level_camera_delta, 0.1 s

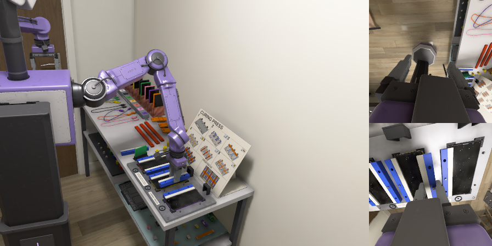R 31 865 1071, 0 100 0, 54 0 -84, 28. L -644 549 1445, 0 100 0, 95 0 32, 94. Base. Camera 923, 4 48 88, 100 -9 0

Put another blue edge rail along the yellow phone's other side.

R500505501500500500472 L499500500 B500500500
